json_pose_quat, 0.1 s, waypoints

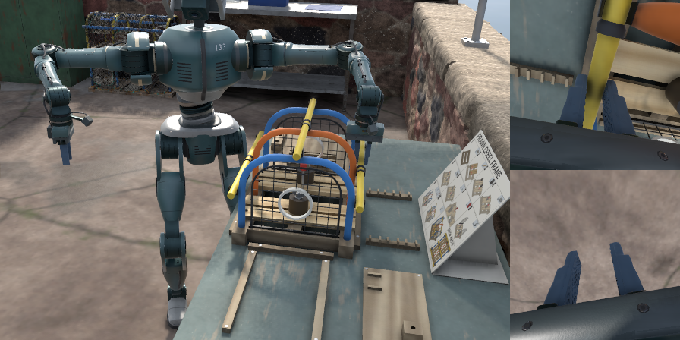R 263 -463 121, 2 0 -100, 100 -4 2, 34. L 493 450 153, 1 -1 -100, -38 -92 1, 19. Base. Camera 1898 -185 826, -88 19 -43, 20 98 2
{"right": {"position": [0.263, -0.463, 0.121], "rotation": [0.006, 0.721, 0.693, 0.006], "gripper": 0.034}, "left": {"position": [0.493, 0.450, 0.153], "rotation": [0.004, 0.981, -0.195, 0.004], "gripper": 0.019}, "base": [0.000, 0.000, 0.000]}

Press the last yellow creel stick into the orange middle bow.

{"right": {"position": [0.264, -0.462, 0.121], "rotation": [0.006, 0.721, 0.693, 0.005]}, "left": {"position": [0.492, 0.452, 0.132], "rotation": [0.001, 0.981, -0.194, 0.004], "gripper": 0.000}}
